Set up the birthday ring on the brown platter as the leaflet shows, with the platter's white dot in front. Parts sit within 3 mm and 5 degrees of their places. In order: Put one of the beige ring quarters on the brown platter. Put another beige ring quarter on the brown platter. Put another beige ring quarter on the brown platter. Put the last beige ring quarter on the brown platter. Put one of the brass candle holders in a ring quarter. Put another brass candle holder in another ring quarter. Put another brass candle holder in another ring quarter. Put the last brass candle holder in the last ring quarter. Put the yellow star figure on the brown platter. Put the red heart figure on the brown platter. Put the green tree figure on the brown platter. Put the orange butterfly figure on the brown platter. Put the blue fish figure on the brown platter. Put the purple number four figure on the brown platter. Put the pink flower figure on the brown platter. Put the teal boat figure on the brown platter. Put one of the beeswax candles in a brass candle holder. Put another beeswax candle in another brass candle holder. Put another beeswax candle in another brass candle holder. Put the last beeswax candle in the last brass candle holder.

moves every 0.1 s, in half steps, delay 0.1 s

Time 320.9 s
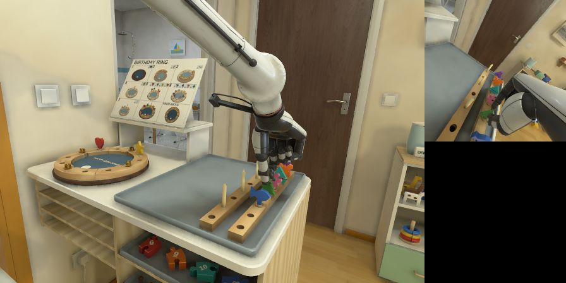C513 R540559403504600505556494583005t521548676i522585678m509562606r486557594l470555584e447453319

R500524497
hold
hold
hold
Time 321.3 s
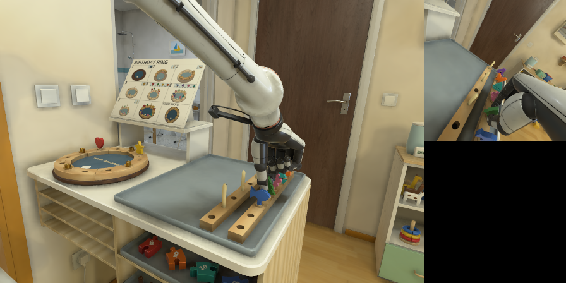C513 R540563403504600505556494583005t521548676i522585678m509562606r486557594l470555584e448453319

hold
Rt500504500i501494500
hold
Rt500504500i501494500
Rt500504500i501494500
Rt500501500i500497499
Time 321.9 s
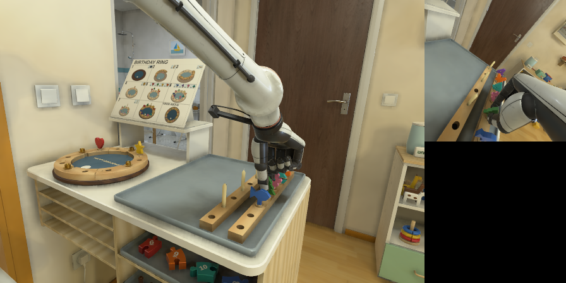C513 R540563403504600505556493583000t522551677i523580679m509562606r486557594l470555584e448453319

Rt500505498i501494497m500500497r500500498l500501498
Rt500509497i501491496m500499495r500500496l501500496
Rt501510497r500500496l501501496
R502496496i501491497m500500495r500500496l501501496
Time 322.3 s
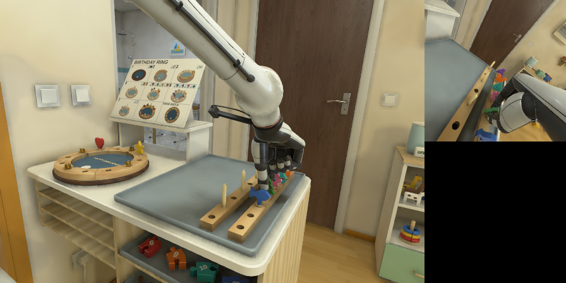C513 R540563403504600505556493583000t521552676i523579678m509562603r486557592l470556582e448453319

R502486496m500500495r500500496l501501496
R500478497r500500496
R500476497m500500496r500501496l500501497
R497468500m500500496r499501496l500501497
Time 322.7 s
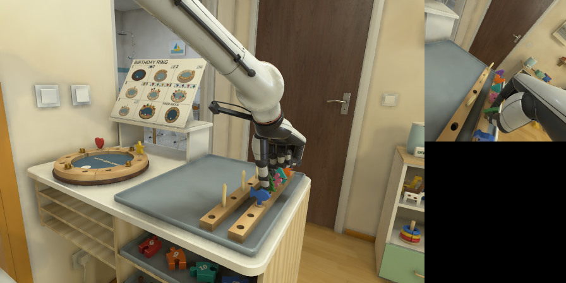C513 R540560403504600505556493583000t521552676i523578678m509562597r486557586l471557577e446453318

R494450502
R479434512m500500496r499501496l500501497
R459428525
R439434539m500501497r500502498l500501498
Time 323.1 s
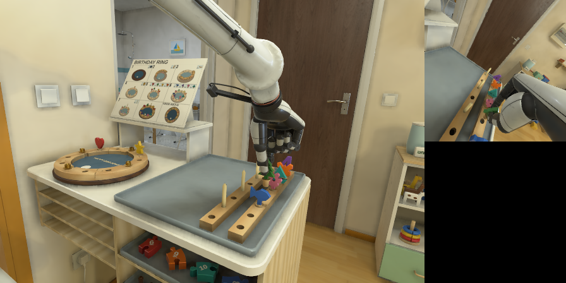C513 R536547406504600506556493582000t521552676i523578678m509562592r486558582l469558574e440450315

R428446547
R422460549m500502498r500502499
R417470552
R415478556
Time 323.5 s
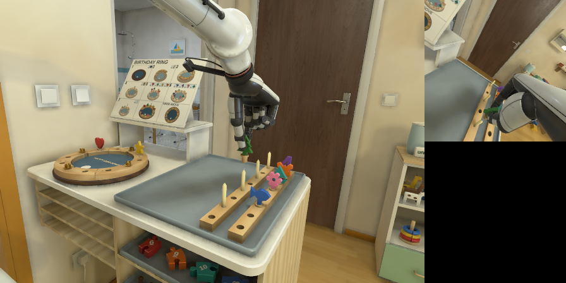C513 R520536417505600505556493582000t521552676i523578678m509564590r486560580l469559572e431448313

R415482556
R414486555
R414490555
R413494558
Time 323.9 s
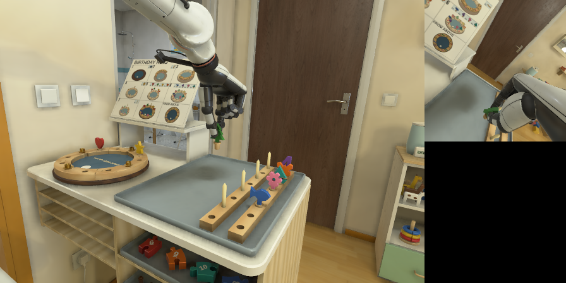C513 R500532430505600505556493582000t521552676i523578678m509565590r486560580l469559572e427448312

R413496558
R415500556
R412500556502498503500
R411500557
